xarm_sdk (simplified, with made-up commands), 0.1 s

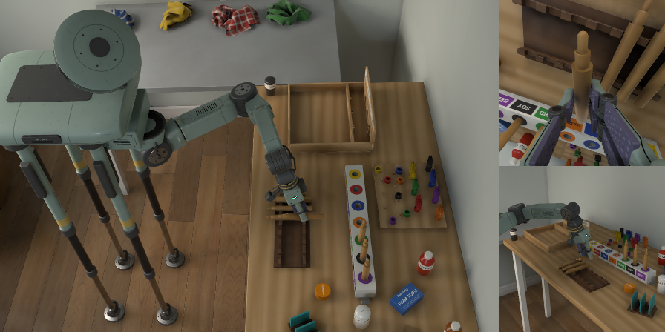R 734 -211 103, 28 -13 -95, -24 95 -20, 19. Base. Camera 718 -1300 1680, -8 63 -77, 100 4 -7
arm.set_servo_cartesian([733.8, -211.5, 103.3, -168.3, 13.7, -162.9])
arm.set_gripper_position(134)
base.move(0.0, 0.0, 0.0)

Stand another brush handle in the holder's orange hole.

arm.set_servo_cartesian([751.2, -210.8, 110.3, -164.7, 7.3, -156.8])
arm.set_gripper_position(72)
base.move(-0.1, -0.2, 0.0)
